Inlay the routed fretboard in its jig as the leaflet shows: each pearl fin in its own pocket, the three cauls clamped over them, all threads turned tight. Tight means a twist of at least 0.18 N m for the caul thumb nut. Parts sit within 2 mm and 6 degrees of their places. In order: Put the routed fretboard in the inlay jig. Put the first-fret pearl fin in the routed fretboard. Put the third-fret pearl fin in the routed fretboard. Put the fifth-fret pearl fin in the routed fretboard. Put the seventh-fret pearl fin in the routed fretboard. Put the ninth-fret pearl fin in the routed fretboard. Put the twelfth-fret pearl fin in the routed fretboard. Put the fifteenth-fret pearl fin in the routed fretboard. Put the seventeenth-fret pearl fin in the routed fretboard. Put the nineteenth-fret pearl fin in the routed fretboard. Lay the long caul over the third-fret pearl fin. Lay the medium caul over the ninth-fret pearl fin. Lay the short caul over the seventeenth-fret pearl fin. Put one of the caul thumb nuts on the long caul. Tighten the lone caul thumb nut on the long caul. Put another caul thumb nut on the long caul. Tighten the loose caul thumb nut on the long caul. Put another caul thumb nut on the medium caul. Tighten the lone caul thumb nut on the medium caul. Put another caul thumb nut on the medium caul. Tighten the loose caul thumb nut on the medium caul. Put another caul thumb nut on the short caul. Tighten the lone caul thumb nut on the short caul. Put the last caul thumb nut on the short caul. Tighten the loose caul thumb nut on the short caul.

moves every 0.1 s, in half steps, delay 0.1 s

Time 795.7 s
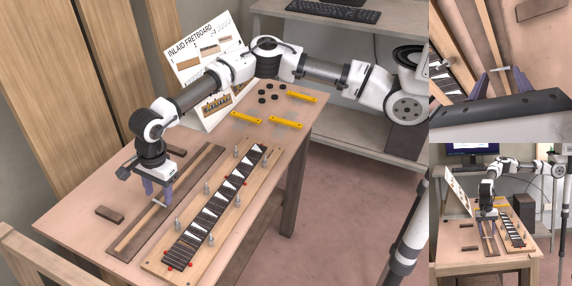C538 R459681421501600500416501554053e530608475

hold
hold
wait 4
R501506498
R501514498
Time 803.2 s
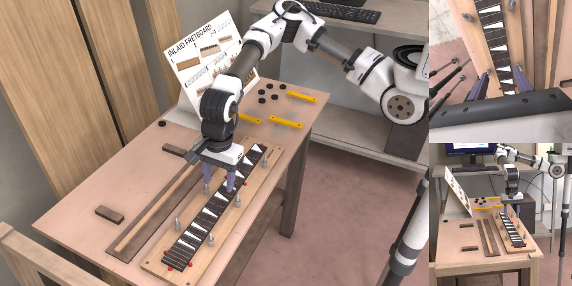C538 R499667420500600499413501550053e545592493

R570502609e595526591
R568500608e604524584
R569500606e614510571
R569500606e621502558
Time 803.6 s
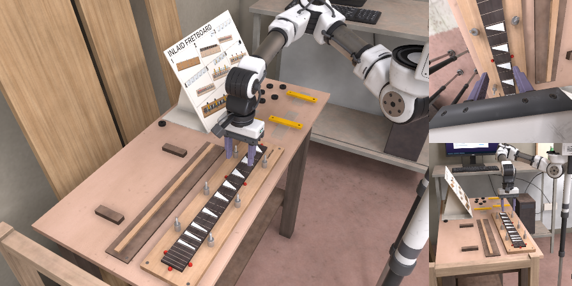C538 R514667444500600499413501550053e566594513

R569502606e627504550
R568502608e629506538
R569502606e633510529
R569500606
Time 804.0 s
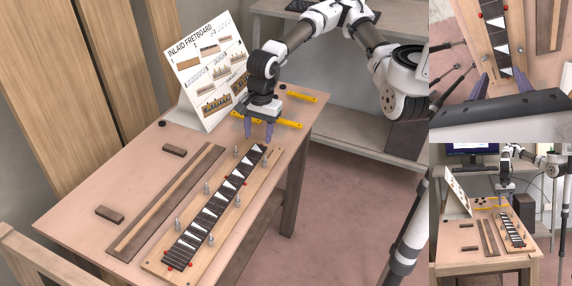C538 R528667467500600499413501550053e593595525

R568500608
R567502605
R567504605
R567510605
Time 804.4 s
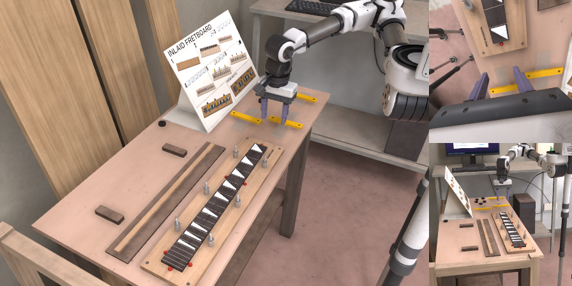C538 R542667491500600499413501550053e622598527

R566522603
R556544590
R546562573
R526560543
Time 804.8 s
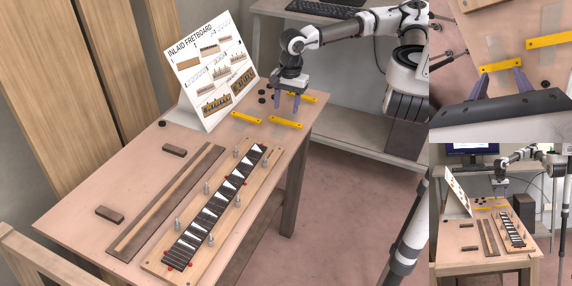C538 R555674512500600499413501550053e643603523

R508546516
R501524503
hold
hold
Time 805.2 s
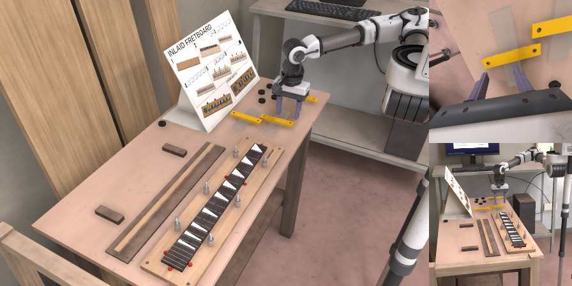C538 R558682516500600499413501550053e647608523

hold
hold
R487494505502498501500
R476490512502494501500
R471498514500494500500
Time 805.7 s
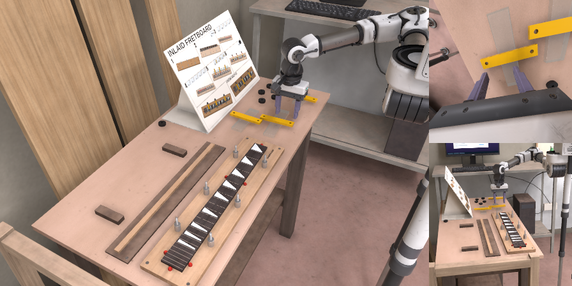C538 R556681517500600500413500549053e646607523

R471508512500494500500
R482508506
R495502502
hold
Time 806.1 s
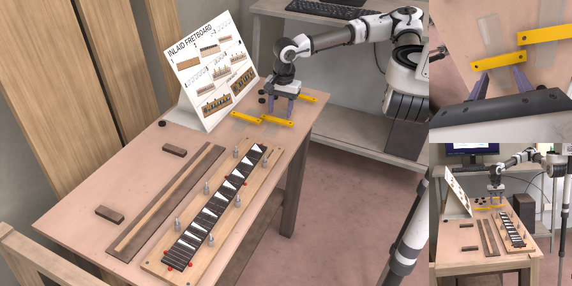C538 R551682519500600500411500546053e640608525

hold
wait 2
R499500502
hold
hold
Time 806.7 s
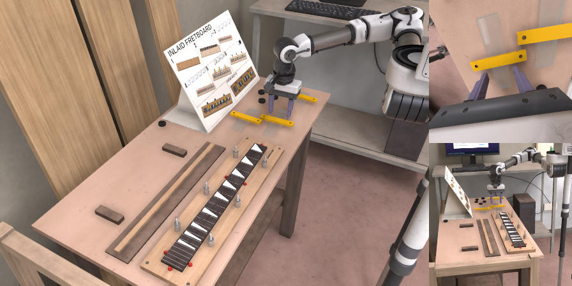C538 R551682519500600500411500546053e640608525

hold
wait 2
R500512500
R501524498
R501528498
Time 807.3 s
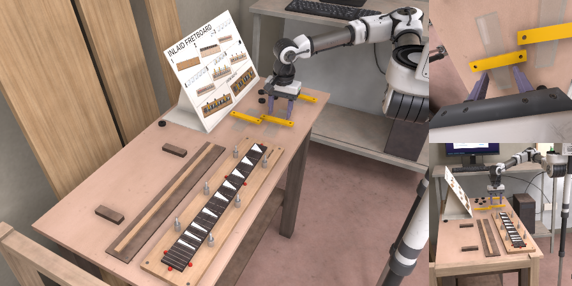C538 R551684519500600500411500546053e640608525

R498526499
R500516500
hold
R500500500
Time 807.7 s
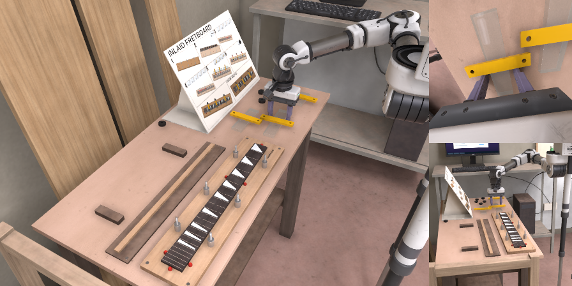C538 R551688519500600500411500546053e640611526

hold
R500500500500500500460
R500500500500500500460
R500500500500500500460
hold
R500500500500500500460
